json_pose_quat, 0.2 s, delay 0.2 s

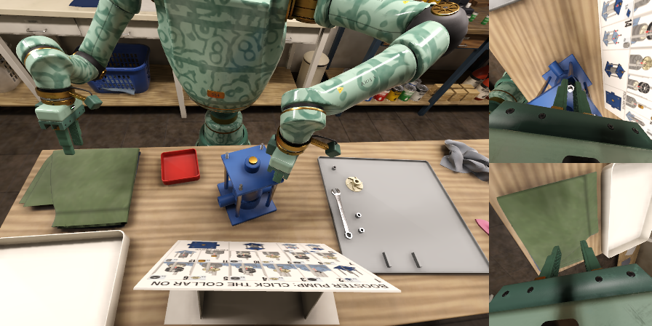R 445 -315 172, 34 -2 -94, 91 25 33, 38. L 445 228 190, -1 0 -100, 95 -32 -1, 12. Base. Camera 770 148 660, -59 -2 -81, -14 99 8
{"right": {"position": [0.445, -0.315, 0.172], "rotation": [0.144, 0.606, 0.776, 0.097], "gripper": 0.038}, "left": {"position": [0.445, 0.228, 0.190], "rotation": [0.002, -0.811, -0.584, 0.002], "gripper": 0.012}, "base": [0.000, 0.000, 0.000]}

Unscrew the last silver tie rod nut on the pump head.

{"left": {"position": [0.445, 0.226, 0.190], "rotation": [0.003, -0.495, -0.869, 0.003], "gripper": 0.000}}
